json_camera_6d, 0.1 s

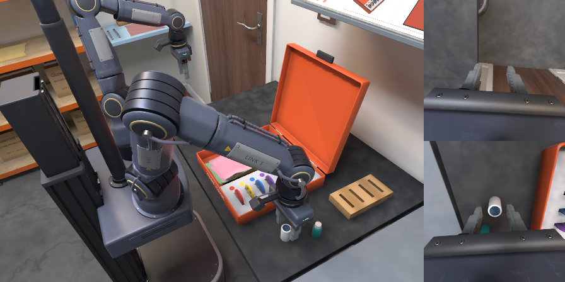R 194 221 750, 11 76 65, -42 -55 72, 46. L -118 -288 1239, 10 75 65, -43 -56 71, 47. Base. Camera 725, -10 -75 -65
{"right": {"position": [0.194, 0.221, 0.750], "rotation": [-0.900, 0.349, -0.260, -0.423, -0.554, 0.717], "gripper": 0.046}, "left": {"position": [-0.118, -0.288, 1.239], "rotation": [-0.898, 0.352, -0.263, -0.427, -0.556, 0.713], "gripper": 0.047}, "base": [0.000, 0.000, 0.000]}

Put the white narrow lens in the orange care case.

{"right": {"position": [0.195, 0.232, 0.760], "rotation": [-0.900, 0.349, -0.260, -0.422, -0.555, 0.716], "gripper": 0.046}, "left": {"position": [-0.118, -0.288, 1.239], "rotation": [-0.898, 0.352, -0.263, -0.427, -0.556, 0.713], "gripper": 0.047}, "base": [0.000, 0.000, 0.000]}
